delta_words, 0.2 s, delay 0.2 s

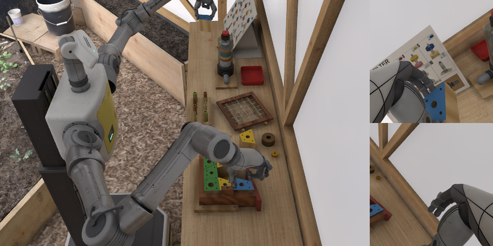R 115 925 733, 0 100 0, 95 0 32, 66, tips 12 10 134, 25 92 135, 7 92 135, -11 43 71. L 34 1051 1922, 0 100 0, -100 0 -7, 52, tips 12 -12 134, 26 -81 135, 7 -79 135, -12 -47 60. Base. Camera 1268, -5 69 73, 100 7 0

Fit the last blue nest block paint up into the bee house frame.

R right 0 tipaway 0 open 1t500500500m500500500r500500500 L right 1 up 93 near 11 close 15t501477497i499512498m499511497r500501500 B500500500
